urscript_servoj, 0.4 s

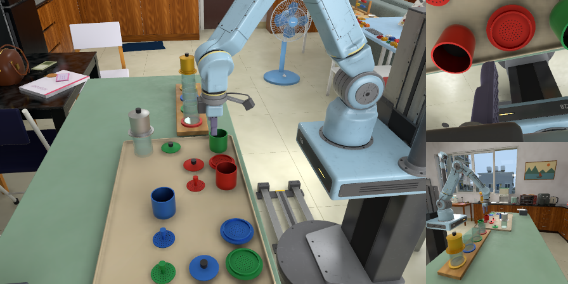R joints 2 27 17 115 -25 47 13, 499 90 959, 0 -1 -100, -2 -100 1, 72. Torso joints 518. Base. Camera 587 881 1428, -9 -84 -54, -99 11 0
servoj([0.0269, 0.4704, 0.3010, 1.9995, -0.4411, 0.8170, 0.2200])
rq_move(2)
set_torso([0.518])
set_base([0.000, 0.000, 0.0000])

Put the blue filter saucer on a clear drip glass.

servoj([-0.2101, 0.5464, 0.2837, 1.9350, -0.4551, 0.8066, 0.4482])
